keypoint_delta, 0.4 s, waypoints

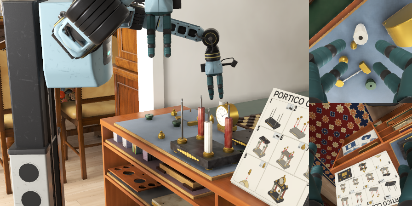R 8 179 1233, 0 100 0, 1 0 100, 112, tips 19 -66 131, 19 66 131, -19 66 131, -19 -66 131. L 229 468 1943, 10 99 -2, -14 0 -99, 38, tips 18 27 131, 19 -27 131, -19 -27 131, -19 27 131. Base. Camera 603, -1 25 97, 100 2 0

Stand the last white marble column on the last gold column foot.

R500500500i500500500m500500500 L502535498502500505499500496t500501500i500500500m500500500r500500500 B500500500
